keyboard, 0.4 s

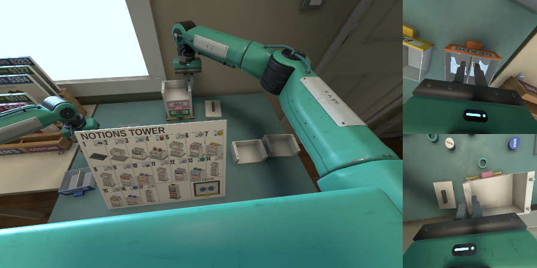R -54 427 570, 2 98 -19, -99 0 -11, 12. L -477 567 361, 0 100 0, -93 0 -37, 22. Base. Head -6 54. Camera 588, 0 81 58, 100 0 0

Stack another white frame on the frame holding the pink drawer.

R> x4
